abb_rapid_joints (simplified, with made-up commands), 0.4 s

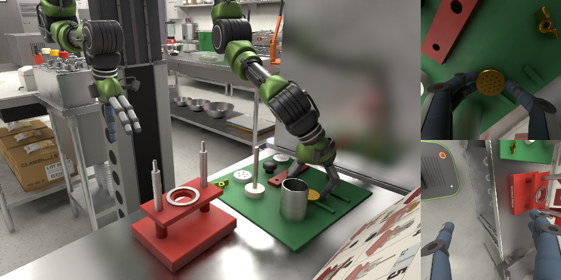R joints 1 -44 137 0 -108 0, 225 -225 1037, 43 -1 -90, 90 -3 43, 126, tips 0 -75 146, 12 74 147, -12 74 147. L joints -21 22 52 -40 -54 -108, 601 78 897, 0 0 -100, 85 53 0, 47, tips 0 33 146, 12 -31 147, -12 -31 147. Torso joints 845. Camera 897 -526 1307, -68 62 -39, 67 74 -1
T_ROB_R: MoveAbsJ [1.4,-43.7,136.7,0.0,-107.6,0.4], v10, fine, tool0;
T_ROB_R: g_MoveTo 126.1;
T_ROB_R: Set_thumb [0.0,-74.9,145.6];
T_ROB_R: Set_index [11.5,73.7,146.7];
T_ROB_R: Set_middle [-11.5,73.7,146.7];
T_ROB_L: MoveAbsJ [-21.4,22.0,51.6,-39.7,-54.1,-108.1], v10, fine, tool0;
T_ROB_L: g_MoveTo 46.7;
T_ROB_L: Set_thumb [0.0,32.9,145.7];
T_ROB_L: Set_index [11.5,-30.7,146.9];
T_ROB_L: Set_middle [-11.5,-31.1,146.7];
Set_torso [845.0];

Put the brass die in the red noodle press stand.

T_ROB_R: MoveAbsJ [1.5,-43.8,136.7,0.0,-107.5,0.3], v10, fine, tool0;
T_ROB_R: Set_index [11.5,73.6,146.8];
T_ROB_R: Set_middle [-11.5,73.6,146.8];
T_ROB_L: MoveAbsJ [-21.4,21.9,51.7,-39.7,-54.2,-108.1], v10, fine, tool0;
T_ROB_L: g_MoveTo 28.3;
T_ROB_L: Set_thumb [0.0,13.7,140.3];
T_ROB_L: Set_index [11.5,-16.3,143.5];
T_ROB_L: Set_middle [-11.5,-17.2,143.3];
